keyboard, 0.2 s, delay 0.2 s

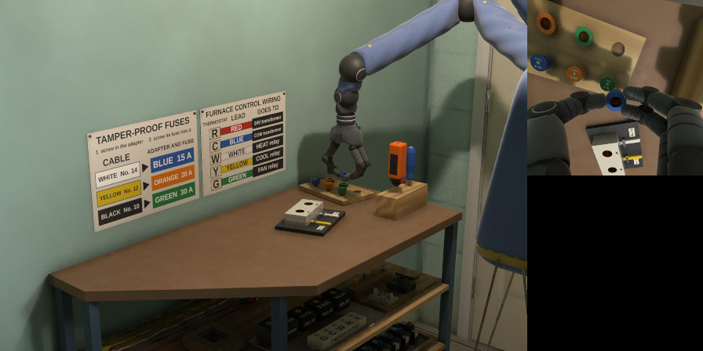R 252 722 2356, 0 100 0, 79 0 -62, 22, tips 0 -24 158, 15 20 160, -15 20 160. Camera 808, 0 29 96, 100 1 0

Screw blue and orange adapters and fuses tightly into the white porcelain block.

> a17 r2 s22 q22 x15
